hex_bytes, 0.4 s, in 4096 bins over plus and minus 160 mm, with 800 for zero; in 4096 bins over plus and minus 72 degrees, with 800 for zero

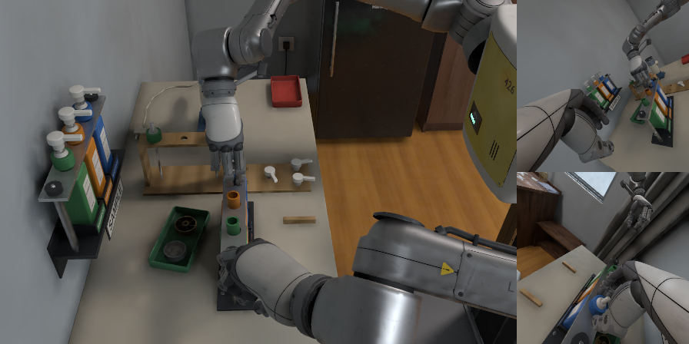R -61 671 770, 0 100 -1, 9 -1 -100, 36, tips 14 24 134, 26 77 136, 7 77 135, -11 44 71. L -21 575 415, -30 91 29, 65 42 -63, 30, tips 15 -28 134, 26 -73 135, 7 -74 135, -11 -43 71. Base. Camera 1638, -1 66 75, 100 2 0

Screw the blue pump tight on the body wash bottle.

8068057F980380A304A618008008008008008008008008008008008007FC8067FF800800800B5B800800800800800800800800800800800800800800800
